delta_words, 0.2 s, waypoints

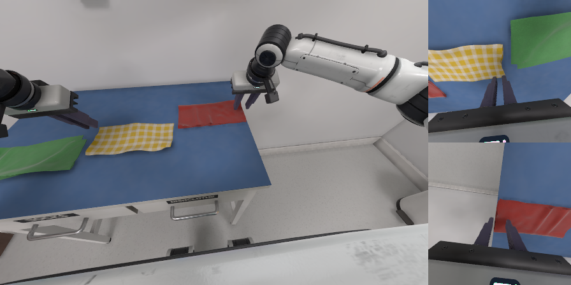R 107 352 462, -7 91 42, -99 -2 -13, 36. L -396 326 334, -4 90 44, -99 3 -15, 15. Base. Head -7 52. Camera 1149, 0 78 62, 100 0 0

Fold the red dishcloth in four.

R right 0 L right 37 up 9 away 20 tipaway 1 B500500500 E501500
